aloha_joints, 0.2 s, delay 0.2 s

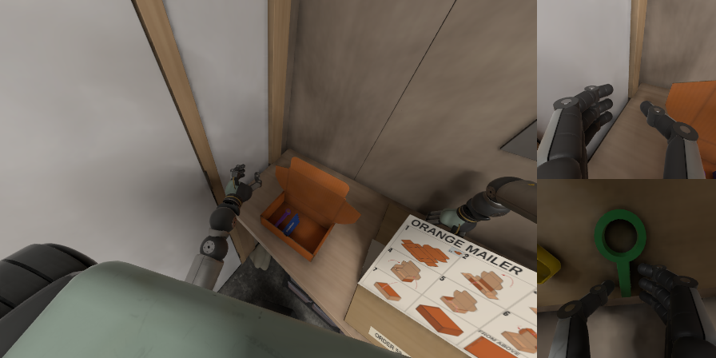R joints 84 48 -122 49 -51 16 36, 605 -557 29, 11 -4 -99, 43 90 1, 34, tips 0 -26 145, 23 25 146, 0 26 146, -23 26 146. L joints -22 -3 -4 127 4 -26 82, 558 214 197, 98 1 -19, 0 -100 -6, 39, tips 0 29 145, 23 -28 147, 0 -28 147, -23 -28 147. Torso joints 922. Base. Camera 128 18 719, 62 17 -77, 26 -97 0
[-0.376, -0.050, -0.061, 2.210, 0.072, -0.448, 1.424, 0.31, 0.000, 0.029, 0.145, 0.023, -0.028, 0.147, 0.000, -0.028, 0.147, -0.023, -0.028, 0.147, 1.459, 0.837, -2.138, 0.862, -0.893, 0.279, 0.629, 0.27, 0.000, -0.026, 0.145, 0.023, 0.025, 0.146, 0.000, 0.026, 0.146, -0.023, 0.026, 0.146, 0.922, 0.000, 0.000, 0.000]

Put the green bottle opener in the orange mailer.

[-0.374, -0.051, -0.062, 2.208, 0.073, -0.449, 1.422, 0.31, 0.000, 0.029, 0.145, 0.023, -0.028, 0.146, 0.000, -0.028, 0.147, -0.023, -0.028, 0.147, 1.455, 0.834, -2.139, 0.856, -0.889, 0.279, 0.629, 0.19, 0.000, -0.022, 0.145, 0.023, 0.020, 0.147, 0.000, 0.020, 0.146, -0.023, 0.022, 0.146, 0.921, 0.000, 0.000, 0.000]
